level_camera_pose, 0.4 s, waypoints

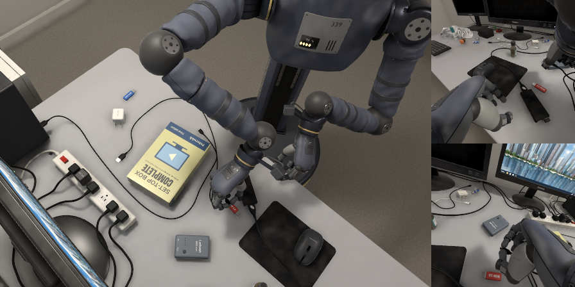R 101 939 318, 10 95 -31, -89 -6 -46, 0, tips 18 36 106, 19 55 108, 6 44 64, -10 42 56, -22 42 51. L 249 950 430, -50 86 -13, -24 0 97, 11, tips 15 -28 124, 15 -65 126, 6 -43 74, -10 -40 66, -22 -39 59. Base. Camera 1028, 6 88 48, 100 -7 0
R525735330510595469411494454000t500500500i500500500m500500500r500500500l500500500 L562737357450586487476500597011t500500500i500500500m500500500r500500500l500500500 B500500500

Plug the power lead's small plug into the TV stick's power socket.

R530734335523594476440494420000t500504499i501495497 L557741357450586487476500597011i500500499m500500499
